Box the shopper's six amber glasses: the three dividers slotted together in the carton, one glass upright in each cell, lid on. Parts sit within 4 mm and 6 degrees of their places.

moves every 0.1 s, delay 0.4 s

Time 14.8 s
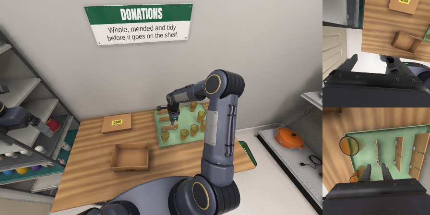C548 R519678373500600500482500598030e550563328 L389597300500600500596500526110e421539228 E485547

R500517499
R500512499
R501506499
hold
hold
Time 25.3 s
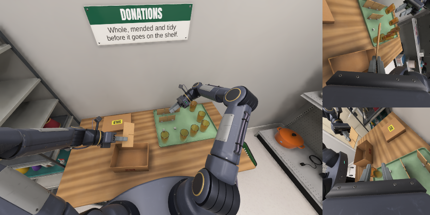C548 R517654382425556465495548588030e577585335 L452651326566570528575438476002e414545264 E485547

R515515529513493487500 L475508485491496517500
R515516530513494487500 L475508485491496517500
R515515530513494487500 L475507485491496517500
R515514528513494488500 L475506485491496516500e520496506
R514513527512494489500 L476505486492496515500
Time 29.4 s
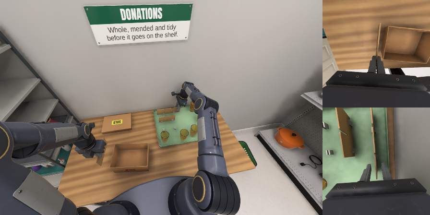C548 R534691419474597495481500598015e556608348 L421660309500600500600500505002e434539263 E485547

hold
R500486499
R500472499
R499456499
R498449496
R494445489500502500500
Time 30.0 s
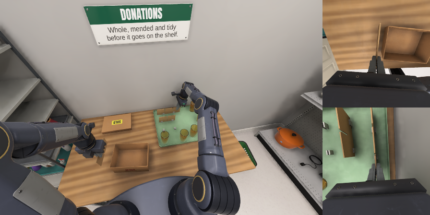C548 R535690419474597495481500598002e556607347 L421660309500600500600500505002e434539263 E485547

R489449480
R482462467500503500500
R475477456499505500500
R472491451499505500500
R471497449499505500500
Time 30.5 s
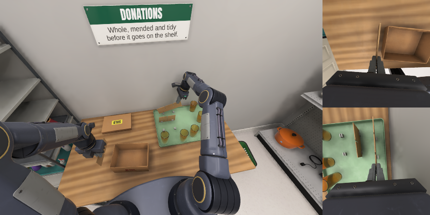C548 R532665415475597496483499599002e558588342 L421660309500600500600500505002e434539263 E485547

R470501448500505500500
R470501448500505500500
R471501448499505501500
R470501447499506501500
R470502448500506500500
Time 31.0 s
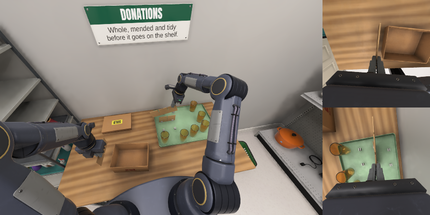C548 R518659391474597499492499600002e560565328 L421660309500600500600500505002e434539263 E485547

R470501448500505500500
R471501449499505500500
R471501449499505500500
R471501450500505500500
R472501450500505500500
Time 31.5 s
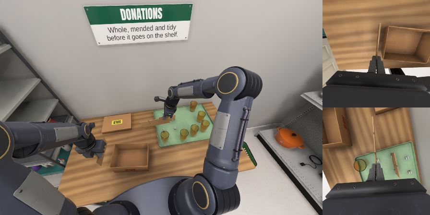C548 R501660362474597501503499600002e555553317 L421660309500600500600500505002e434539263 E485547

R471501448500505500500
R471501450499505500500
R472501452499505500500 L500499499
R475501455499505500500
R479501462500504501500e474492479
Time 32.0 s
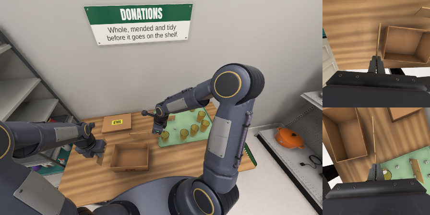C548 R488661339474597504512499599002e546546308 L421660309500600500600500505002e434539263 E485547

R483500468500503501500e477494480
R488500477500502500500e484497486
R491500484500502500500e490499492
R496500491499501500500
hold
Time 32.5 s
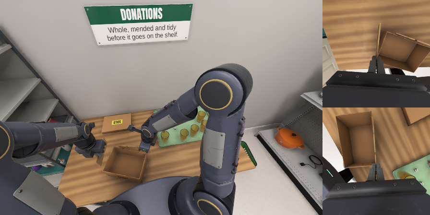C548 R476662318474596505520500598002e532541297 L421660309500600500600500505002e434539264 E485547

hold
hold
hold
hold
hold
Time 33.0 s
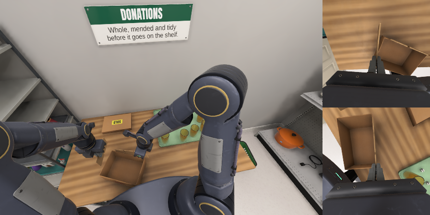C548 R473662314475597505521500598002e530541295 L421660309500600500600500505002e434539263 E485547

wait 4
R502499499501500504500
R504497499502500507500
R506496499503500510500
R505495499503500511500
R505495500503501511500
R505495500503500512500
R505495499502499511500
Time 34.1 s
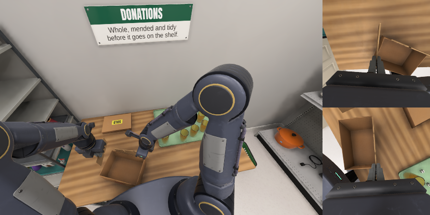C548 R474661314466594507521500598002e534540296 L421660309500600500600500505002e434539263 E485547

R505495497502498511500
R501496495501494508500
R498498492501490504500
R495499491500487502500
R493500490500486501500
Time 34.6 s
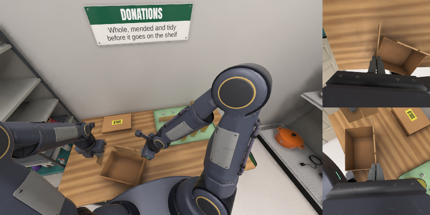C548 R477659314448585511521500598002e545541300 L421660309500600500600500505002e434539263 E485547

R491500490500486500500
R490500490500486500500
R488500491500487500500
R487500492500486500500
R487500493500488500500
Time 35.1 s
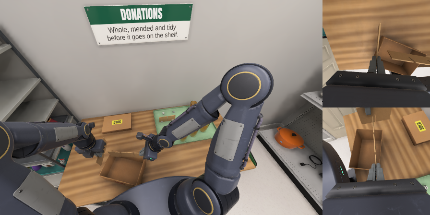C548 R473658309444583498496500600002e552546309 L421660309500600500600500505002e434539263 E485547

R488500495500490500500
R491500495500492500500
R494499496500494500500
R497499498500497501500
hold
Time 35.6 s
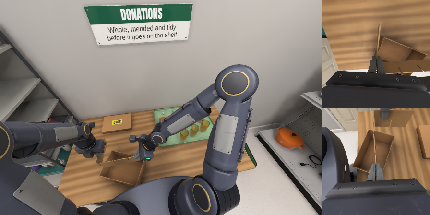C548 R467659306445583487477500597002e553553318 L421660309500600500600500505002e434539263 E485547

hold
hold
hold
hold
hold
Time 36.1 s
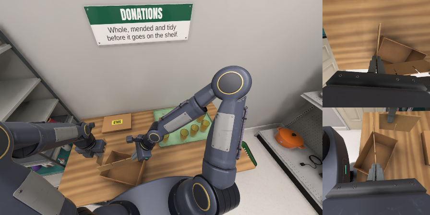C548 R466659306446582484471500596002e553555320 L421660309500600500600500505002e434539263 E485547

R500510499
R500520499
R499525498500499499500
R499526498
R498527497
R497527497
R497526497
R498526498
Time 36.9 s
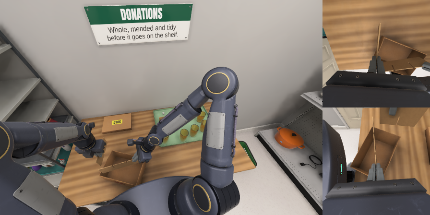C548 R465670305447583483471500596002e544559325 L421660309500600500600500505002e434539263 E485547

R499524499
R500520499
R500515499
R501511499
R501506499
